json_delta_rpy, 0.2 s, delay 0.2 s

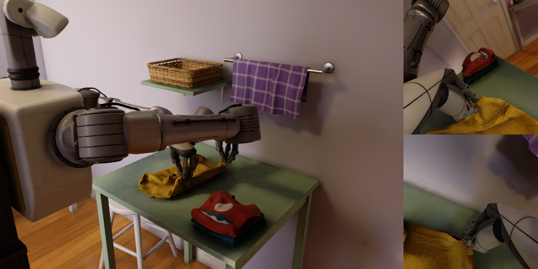R 759 -81 61, 7 0 -100, 93 -37 7, 0, tips 18 46 134, 27 55 136, 5 54 137, -11 51 131. L 519 -70 78, 0 -14 -99, -4 99 -14, 0, tips 17 -41 135, 26 -55 136, 6 -53 135, -11 -52 131. Base. Camera -284 -814 662, 72 59 -36, 64 -77 0

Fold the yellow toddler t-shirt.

{"right": {"position": {"x": -0.4, "y": 0.6, "z": -1.0}}}
